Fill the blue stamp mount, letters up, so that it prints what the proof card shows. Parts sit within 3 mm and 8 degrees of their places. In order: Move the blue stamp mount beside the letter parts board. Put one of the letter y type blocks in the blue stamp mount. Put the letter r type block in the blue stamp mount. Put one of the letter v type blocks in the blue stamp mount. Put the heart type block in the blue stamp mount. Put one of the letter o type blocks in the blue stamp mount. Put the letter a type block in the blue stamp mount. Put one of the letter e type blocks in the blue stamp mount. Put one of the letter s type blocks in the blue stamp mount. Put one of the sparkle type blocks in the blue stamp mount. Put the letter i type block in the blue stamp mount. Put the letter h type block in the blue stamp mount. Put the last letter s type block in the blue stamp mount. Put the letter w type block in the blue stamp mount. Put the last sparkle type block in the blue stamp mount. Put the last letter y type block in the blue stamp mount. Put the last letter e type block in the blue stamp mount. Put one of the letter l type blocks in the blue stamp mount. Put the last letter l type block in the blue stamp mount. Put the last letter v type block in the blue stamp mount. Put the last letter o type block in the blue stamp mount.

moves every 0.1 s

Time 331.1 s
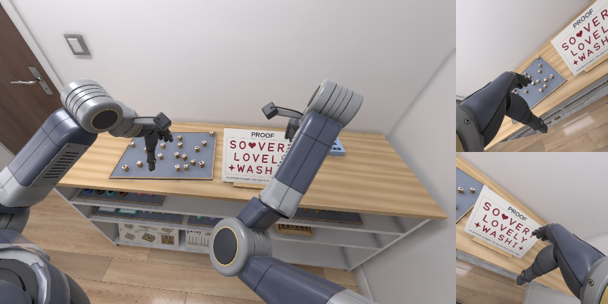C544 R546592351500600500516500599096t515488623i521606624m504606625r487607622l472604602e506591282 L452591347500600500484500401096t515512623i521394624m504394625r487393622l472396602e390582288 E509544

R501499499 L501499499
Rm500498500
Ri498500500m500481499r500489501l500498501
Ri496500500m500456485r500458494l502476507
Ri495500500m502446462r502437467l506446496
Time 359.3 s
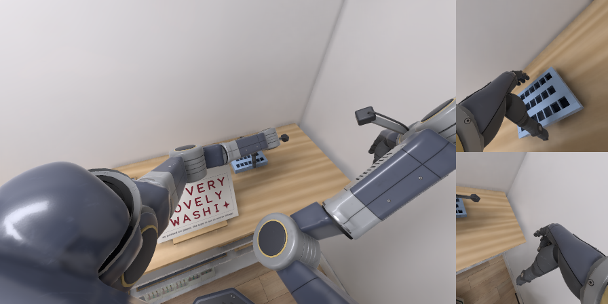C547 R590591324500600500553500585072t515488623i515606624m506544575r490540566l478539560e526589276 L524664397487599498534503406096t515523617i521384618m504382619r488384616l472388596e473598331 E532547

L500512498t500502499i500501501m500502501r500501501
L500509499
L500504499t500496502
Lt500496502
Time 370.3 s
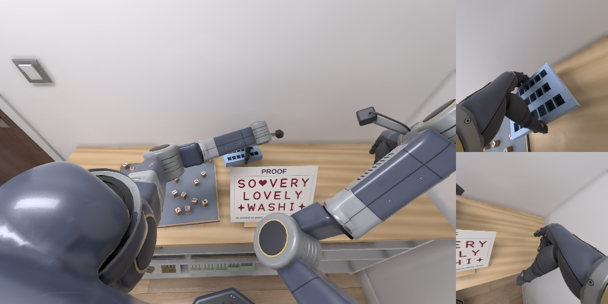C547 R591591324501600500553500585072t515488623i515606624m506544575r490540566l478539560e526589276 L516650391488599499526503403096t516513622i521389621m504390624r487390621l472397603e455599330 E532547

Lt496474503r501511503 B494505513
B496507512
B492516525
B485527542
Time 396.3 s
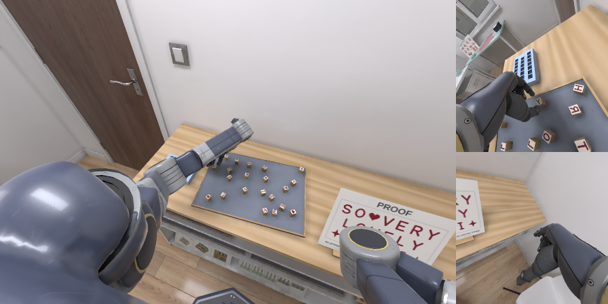C547 R634610235500600500598500519072t515488623i515606624m506544575r490540566l478539560e567600273 L484661383500600500600500492013t515473624i515434626m506456575r490459566l478461560e457607325 E532547

L501514500
L500513499
L499510499
hold
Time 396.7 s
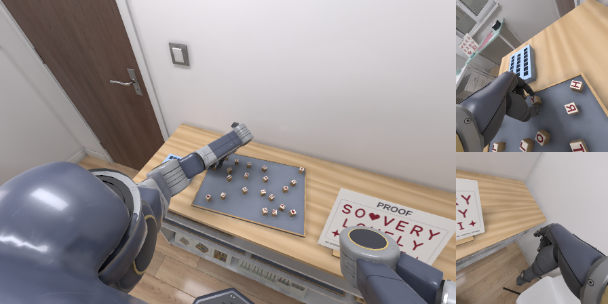C547 R634610234500600500598500519072t515488623i515606624m506544575r490540566l478539560e567600273 L484666383500600500600500493013t515473624i515434626m506456575r490459566l478461560e458608325 E532547

L500501499
hold
hold
Lt500495500i500505500
Li500506500
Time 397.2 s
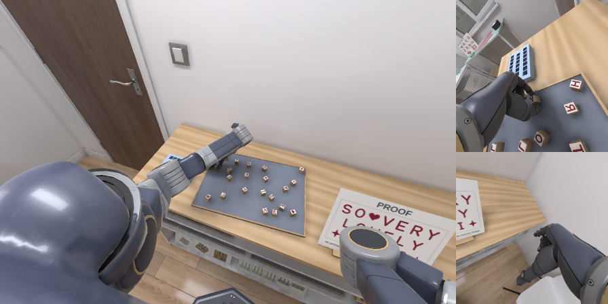C547 R634610234500600500598500519072t515488623i515606624m506544575r490540566l478539560e567600273 L484667383500600500600500493012t515472624i515435626m506456575r490459566l478461560e458608324 E532547

Lt500495500i501506500
Lt500496500i501506500
Lt500498499i500504499l501500499
Lt501493498i501508497m501500497r500500497l501500498
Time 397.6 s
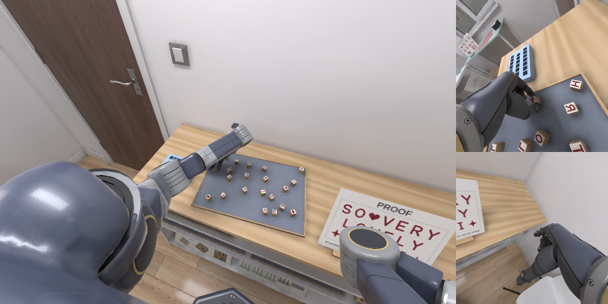C547 R634610234500600500598500519072t515488623i515606624m506544575r490540566l478539560e567600273 L484667383500600500600500493006t515470625i515440626m506456574r490459566l479461559e458608325 E532547

L499498499l501500497
L499488499t501491498i501508498m500500497r500500497
L499478499500501500500i501507498m500500497r500500497l500500498
L493470500500507500500m500500497r500500497l500500498
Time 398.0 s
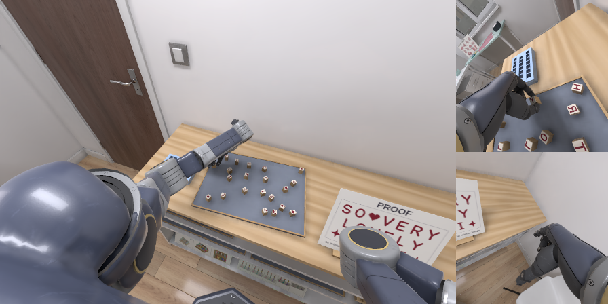C547 R634610234500600500598500519072t515488623i515606624m506544575r490540566l478539560e567600273 L484660383500600500600500491006t515469624i516440626m506456570r490460562l479460556e457608325 E532547

L486468502500514500500i501508498m500500497r500500497l500500498e474494501
L477478505500522500500m500500497r500500497l500499498e464497496
L471492506500529500500e458502487
L469499506500532500500m500500497r500499498l500499498e456504480
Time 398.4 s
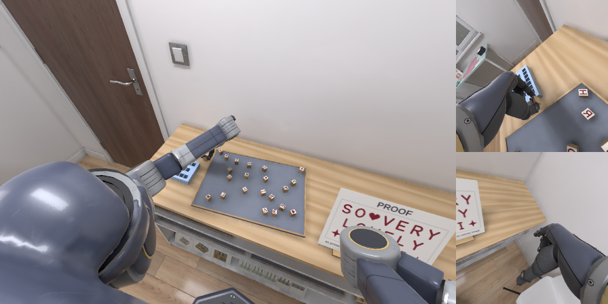C547 R634610234500600500598500519072t515488623i515606624m506544575r490540566l478539560e567600273 L474653385500600500590500456006t515469624i515440626m507456567r490460559l478460554e442607322 E532547

L469500507500532500500e457502477
L470499507500532500500e458499475
L470499507500532500500m500500499r500499499e460497473
L469499507500532500500e462495472
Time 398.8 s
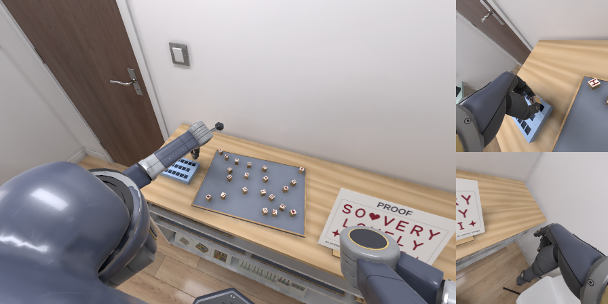C547 R634610235500600500598500519072t515488623i515606624m506544575r490540566l478539560e567600273 L460653389500600500559500419006t515469624i515440626m507455565r490458558l478459553e424607311 E532547

L469499506501532500500e465492472
L469498506501532500500
L470499507500532500500
L469499507500532500500
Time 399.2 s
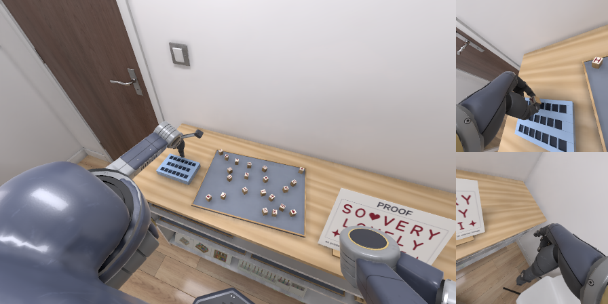C547 R634610235500600500598500519072t515488623i515606624m506544575r490540566l478539560e567600273 L447653392500600500514500401006t515469624i515440626m507455565r490458557l478459553e410602300 E532547

L470499507500532500500
L471498506500531500500e482477495
L473499506501528500500e488481500
L480502505501520499500e496492502
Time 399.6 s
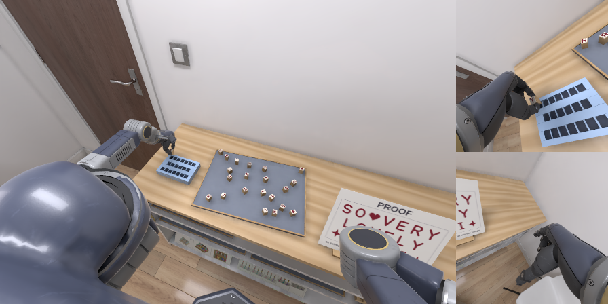C547 R634610235500600500598500519072t515488623i515606624m506544575r490540566l478539560e567600273 L436653395499600500475500403006t515469624i515440626m507455565r490458557l478459553e402594297 E532547

L489506502501513499500e502501503
L497505500
hold
hold
hold
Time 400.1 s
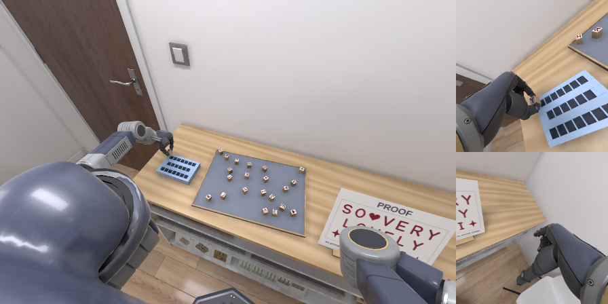C547 R634610235500600500598500519072t515488623i515606624m506544575r490540566l478539560e567600273 L433655396500600501464501407006t515469624i515440626m507455565r490458557l478459553e403594297 E532547

hold
hold
hold
L501499498
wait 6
